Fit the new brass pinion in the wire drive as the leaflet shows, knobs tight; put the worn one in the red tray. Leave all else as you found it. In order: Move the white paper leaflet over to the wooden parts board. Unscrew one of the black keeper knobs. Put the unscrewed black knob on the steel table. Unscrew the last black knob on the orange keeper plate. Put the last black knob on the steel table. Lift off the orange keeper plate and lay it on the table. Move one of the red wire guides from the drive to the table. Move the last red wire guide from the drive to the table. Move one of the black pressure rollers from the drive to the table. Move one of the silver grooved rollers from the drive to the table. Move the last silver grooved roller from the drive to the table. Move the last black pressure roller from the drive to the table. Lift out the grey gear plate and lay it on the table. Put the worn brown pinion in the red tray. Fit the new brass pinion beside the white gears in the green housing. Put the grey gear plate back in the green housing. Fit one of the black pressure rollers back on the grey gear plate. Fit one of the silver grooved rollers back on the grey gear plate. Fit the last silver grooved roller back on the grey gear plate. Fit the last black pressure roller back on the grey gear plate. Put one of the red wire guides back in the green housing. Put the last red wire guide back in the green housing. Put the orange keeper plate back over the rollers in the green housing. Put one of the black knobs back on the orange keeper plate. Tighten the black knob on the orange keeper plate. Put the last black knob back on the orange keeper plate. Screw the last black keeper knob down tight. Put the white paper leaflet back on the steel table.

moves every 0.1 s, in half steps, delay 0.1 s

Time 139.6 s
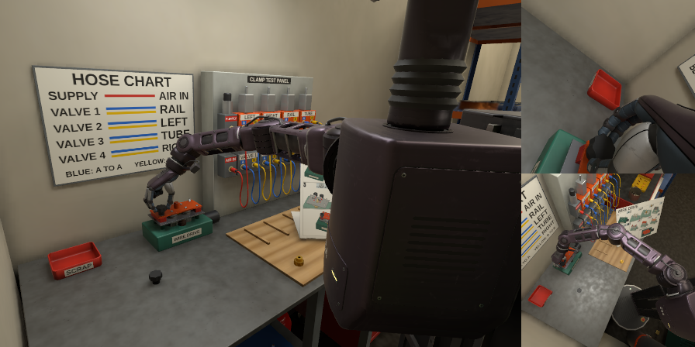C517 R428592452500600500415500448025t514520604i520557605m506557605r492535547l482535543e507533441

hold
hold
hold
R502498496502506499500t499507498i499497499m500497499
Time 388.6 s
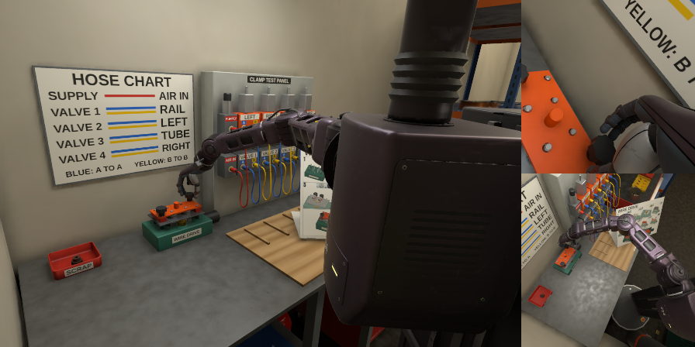C517 R443592481500600500411500546038t512514604i520564606m505564605r492534555l482533550e522527446

Rt500505500i500494500m500495500
R500498497500502500500l500500501
R500498497500504500500t500505500i500494500m500495500
R500498497500506500500t500504500i500494500m500495500
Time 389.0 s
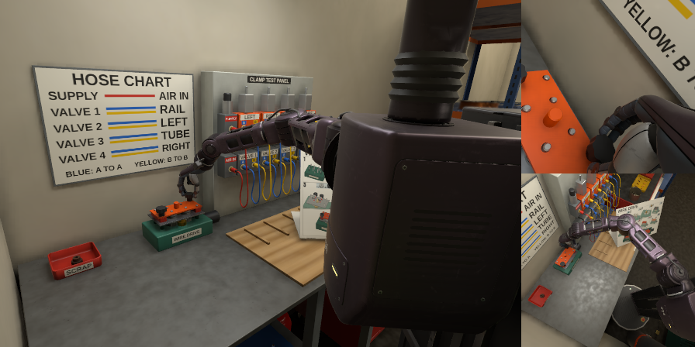C517 R443592481500600500411500546030t512518604i520559606m505560605r492534555l482533550e522527446

R500500497500510500500t500499500i500494500m500495500
R502500496500520500500i500499500m500495500
R502500496500540500500t501505499i499497499m500498499l501500499
R502500496500560500500t501511498i499494498m500496498r500500498l501500498
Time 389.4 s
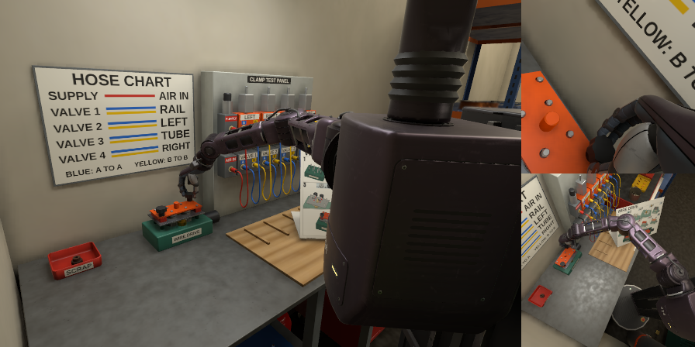C517 R443592481500600500417500555028t512517605i521557606m505557606r492534555l482533550e522527446

R502498496500586500500t502515497i498492498m500494497
R502498496500604500500m500493497r500500497l500500498
R500498497502616499500i498491498m500492497l500500498
R500498497502618499500r500500498
